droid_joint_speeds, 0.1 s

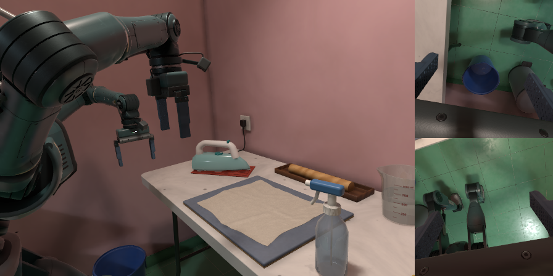R joints 151 53 -122 105 -52 100 -134, 371 -266 1097, 0 0 -100, 0 -100 0, 110. L joints 119 44 -110 121 -71 80 -18, 370 150 925, 0 -2 -100, -100 -1 1, 110. Torso joints 292. Base. Camera 159 -832 1209, 45 86 -23, 87 -48 -9

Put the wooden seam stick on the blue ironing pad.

[0.00, 0.00, 0.00, -0.01, 0.00, 0.01, 0.00, 0.00, -0.01, 0.01, 0.02, 0.01, -0.04, 0.05, 0.01, 0.00, -0.003, 0.000, 0.000, 0.00]
